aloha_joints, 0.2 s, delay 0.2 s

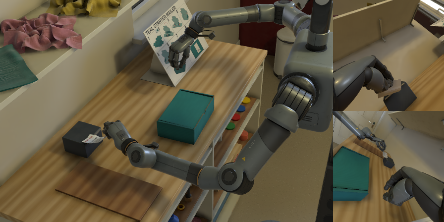R joints 49 71 -46 98 106 -48 -34, 628 -212 175, 11 15 -98, 50 85 19, 6, tips 17 36 124, 25 59 125, 6 58 124, -13 40 67. L joints 20 39 -28 75 5 16 38, 728 245 123, 74 -36 -58, -51 26 -82, 0, tips 17 -42 122, 24 -51 124, 6 -54 123, -13 -41 58. Torso joints 738. Base. Camera -61 1414 1248, 34 -73 -60, -92 -39 -5
[0.349, 0.681, -0.482, 1.311, 0.091, 0.271, 0.664, 0.00, 0.017, -0.042, 0.122, 0.024, -0.051, 0.124, 0.006, -0.054, 0.123, -0.013, -0.041, 0.058, 0.847, 1.237, -0.807, 1.719, 1.844, -0.845, -0.588, 0.06, 0.017, 0.036, 0.124, 0.025, 0.059, 0.125, 0.006, 0.058, 0.124, -0.013, 0.040, 0.067, 0.738, 0.000, 0.000, 0.000]

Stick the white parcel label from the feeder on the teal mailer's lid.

[0.170, 0.824, -0.380, 1.673, 0.069, 0.118, 0.750, 0.01, 0.018, -0.050, 0.119, 0.024, -0.047, 0.122, 0.006, -0.052, 0.122, -0.013, -0.042, 0.057, 0.849, 1.234, -0.809, 1.714, 1.843, -0.846, -0.589, 0.07, 0.017, 0.035, 0.124, 0.024, 0.059, 0.125, 0.006, 0.058, 0.124, -0.013, 0.040, 0.067, 0.738, 0.000, 0.000, -0.001]
